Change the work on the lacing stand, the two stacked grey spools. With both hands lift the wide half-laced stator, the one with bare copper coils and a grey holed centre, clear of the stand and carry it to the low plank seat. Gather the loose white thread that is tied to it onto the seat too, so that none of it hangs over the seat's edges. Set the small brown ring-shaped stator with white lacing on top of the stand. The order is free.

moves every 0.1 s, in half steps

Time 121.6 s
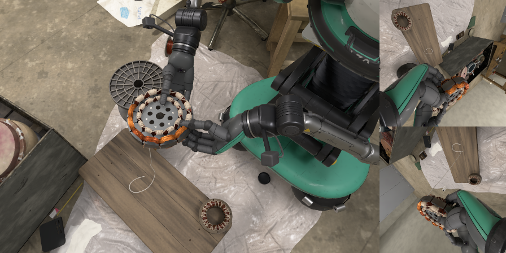C563 R477640334480479404485597482012t515538622i521567624m505564624r487562622l473567609e515578449 L490640316404496527512405528019t514475624i519434625m504448624r486438620l473444609e617646298

R487540483502502493500 L483544484506500499500
R482554478504502493500 L478560477507500496500e497500505
R477566475506502492500t502518493m500487495r501496499l499497500 L475570473507500496500e494500500
R476570471506502492500t504525488i499486496m500491497r501497499l500498500e497588474 L474574470507498496500e487498489
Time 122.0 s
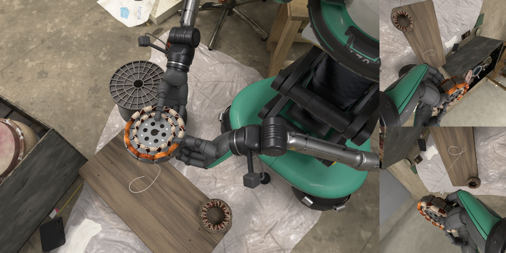C563 R472654329478484404490599486012t515538622i521567624m504564624r488562622l472568609e514592447 L485653312404499528508403523019t514475624i519434625m504448624r486438620l473444609e615646297

R476570471506502490500e496582468 L476576469509498494500e483496484
R476570471506502490500e491572463 L475574467509500494500e479496483
R477570473508502490500e482560461 L475574467507500494500e475494482
R479574474508502490500 L480576470509498494500e475494484
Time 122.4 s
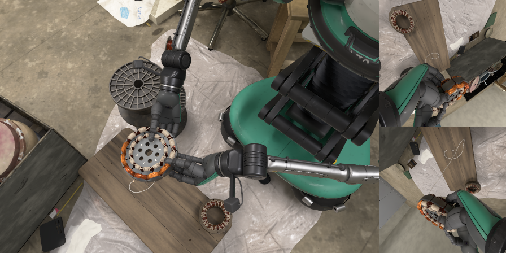C563 R467670323477491403496600492012t516540621i520569624m504565624r488563622l473569609e513608439 L479670306405504530502401517019t514475624i520434625m504448624r486438620l473444609e610645293

R484574477507502488500 L485576473509498494500e478494487
R494566483505502488500 L495568479506496492500e482496494
R501556489501500489500 L500556485502496493500e488498501
R502552493501498489500e436488469 L506550490501494496500e493500504
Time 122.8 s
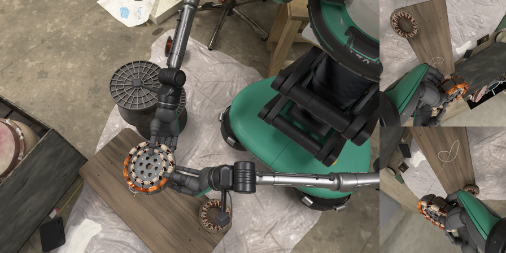C563 R466685319477497403503600496012t516540621i520569624m504565624r488563622l473569609e506615431 L477685302405509529494401513019t514475624i520434625m504448624r486438620l473444609e606644290

R501560498503498489500e489526472 L508558492502494493500
R505570497503498487500e542562471 L512568491504494491500
R511576495502496485500e555572463 L518576489503492489500
R511578495502496485500e544562454 L519576487503492489500
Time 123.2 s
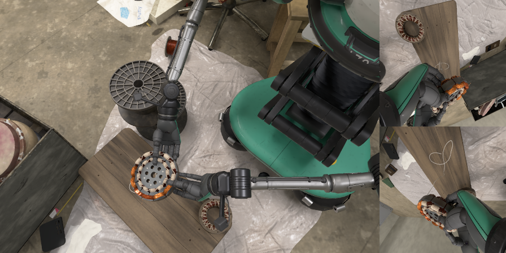C563 R467701317480502402512599499012t516540621i520569624m504565624r488563622l473569609e509624424 L479701301405517527486402510019t514475624i520434625m504448624r486438620l473444609e603644291

R515582496502496483500e531554451 L522578490503492487500
R518580497504496483500e522544447 L524576490504490484500
R523580500505494480500e513538447 L531576492506490484500
R527576501505494480500e509532446 L536572495506490484500
